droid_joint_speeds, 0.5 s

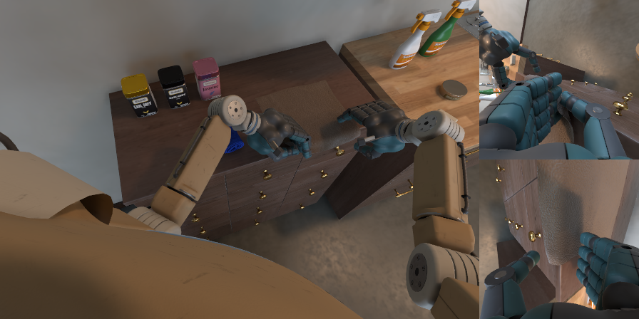R joints 30 6 63 34 -63 -45, 677 -119 951, 43 44 -79, 57 55 61, 80, tips 0 -54 181, 43 51 184, 14 51 184, -14 51 184, -43 51 184. L joints 5 -2 96 41 -75 -36, 512 45 982, 36 -67 -65, -66 31 -69, 0, tips 0 13 180, 43 -5 183, 14 -5 183, -14 -5 183, -43 -5 183. Torso joints 732. Camera 79 28 1613, 44 21 -87, 43 -90 0

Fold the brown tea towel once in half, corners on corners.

[0.00, 0.00, 0.00, 0.00, 0.00, 0.00, 0.49, 0.000, 0.000, 0.000, 0.000, 0.000, 0.000, 0.000, 0.000, 0.000, 0.000, 0.000, 0.000, 0.000, 0.000, 0.000, 0.00, 0.00, 0.00, 0.00, 0.00, 0.00, 1.00, 0.000, 0.000, 0.000, 0.000, 0.000, 0.000, 0.000, 0.000, 0.000, 0.000, 0.000, 0.000, 0.000, 0.000, 0.000, 0.000]
